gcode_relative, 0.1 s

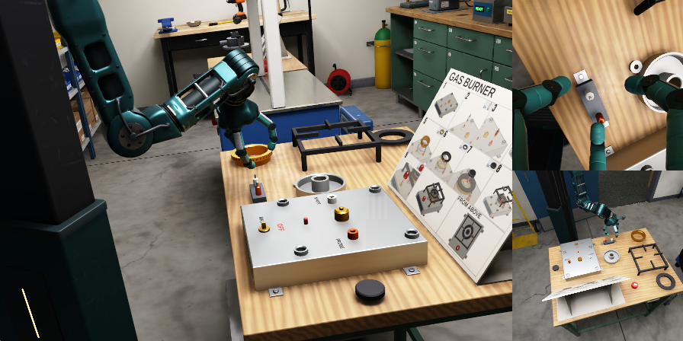R 400 -165 103, 27 -14 -95, -36 -93 4, 68, tips 0 -42 153, 37 21 153, -37 21 153. Base. Camera -639 -680 523, 83 41 -37, 40 -91 -11

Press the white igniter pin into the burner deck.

G91 G1 X-1.8 Y-0.2 Z-2.9 A1.9 B2.5 C-2.7 S61.9
M100 (thumb) 0.0 -3.8 1.0
M100 (index) 6.2 3.4 2.1
M100 (middle) -6.2 3.4 2.1
